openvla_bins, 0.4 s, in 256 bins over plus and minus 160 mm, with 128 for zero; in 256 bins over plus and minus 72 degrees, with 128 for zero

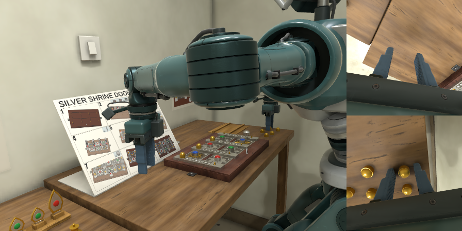R 483 58 1281, 5 98 21, 59 -20 78, 35. L -65 121 629, 5 98 21, 29 -21 93, 40. Base. Camera 359, -5 -98 -21

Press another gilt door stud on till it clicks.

128 128 128 128 128 128 0 128 128 128 128 128 128 94 128 128 128
